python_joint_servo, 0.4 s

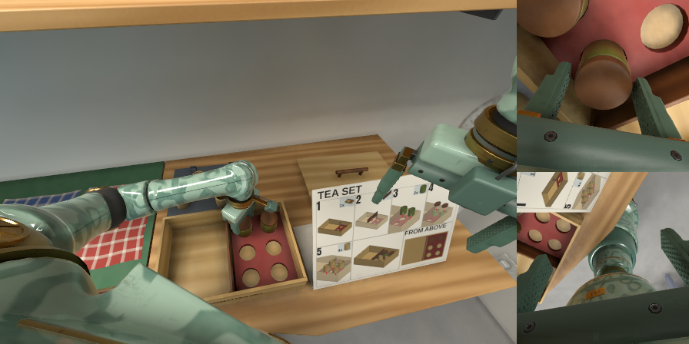R joints 132 34 -109 122 146 -92 120, 343 -116 390, 0 1 -100, -21 -98 -1, 110. L joints 33 40 -53 111 86 -117 -6, 375 205 71, 0 0 -100, -99 15 0, 62. Torso joints 406. Base. Head 25 48. Camera 116 33 641, 61 28 -74, 42 -91 0
right.servo_j([2.304, 0.592, -1.903, 2.137, 2.548, -1.603, 2.088])
right.gripper.move(0.110)
left.servo_j([0.583, 0.695, -0.927, 1.931, 1.503, -2.048, -0.096])
left.gripper.move(0.062)
torso.move(0.406)
base.move(0.000, 0.000, 0.000)
head.move(0.435, 0.837)

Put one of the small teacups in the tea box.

left.servo_j([0.615, 0.711, -0.913, 1.975, 1.585, -2.117, -0.027])
